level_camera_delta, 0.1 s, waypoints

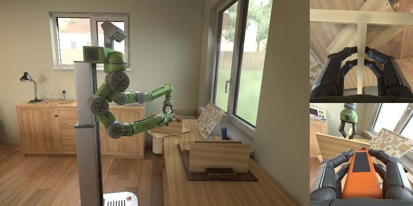R 129 400 1362, 36 19 91, 92 -26 -30, 30, tips 20 -22 144, 18 24 145, -18 26 146, -18 -25 145. L 134 453 1641, 2 100 1, -97 2 25, 8, tips 18 11 145, 18 -12 145, -18 -13 146, -18 11 146. Base. Camera 1362, 0 20 98, 100 -1 0

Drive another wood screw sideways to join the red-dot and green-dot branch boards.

R536455469479503483486t499535481i500451470m501449468r501550468 L502488498500485499492t500465477i500547463m500547463r500453461 B500500501
